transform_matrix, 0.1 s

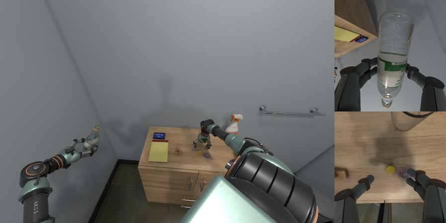R 372 -625 899, 0 0 -100, -69 -73 0, 71, tips 0 -45 146, 12 44 147, -12 44 147. L 718 7 1125, 52 -78 -36, 84 40 36, 50, tips 0 36 145, 12 -30 146, -12 -31 146. Camera 123 -59 1645, 62 -53 -58, -65 -76 0
right matrix: 0.726 -0.688 0.001 0.372 -0.688 -0.726 0.000 -0.625 0.001 -0.001 -1.000 0.899; gripper: 0.071; thumb: 0.000 -0.045 0.146; index: 0.012 0.044 0.147; middle: -0.012 0.044 0.147
left matrix: 0.141 0.843 0.520 0.718 0.489 0.397 -0.777 0.007 -0.861 0.364 -0.356 1.125; gripper: 0.050; thumb: 0.000 0.036 0.145; index: 0.012 -0.030 0.146; middle: -0.012 -0.031 0.146

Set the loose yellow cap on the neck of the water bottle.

right matrix: 0.726 -0.688 -0.004 0.371 -0.688 -0.726 -0.004 -0.624 0.000 0.006 -1.000 0.896; gripper: 0.072; middle: -0.012 0.043 0.147
left matrix: 0.143 0.842 0.520 0.717 0.489 0.397 -0.777 0.007 -0.860 0.365 -0.355 1.126; gripper: 0.035; thumb: 0.000 0.012 0.138; index: 0.012 -0.010 0.140; middle: -0.012 -0.013 0.141
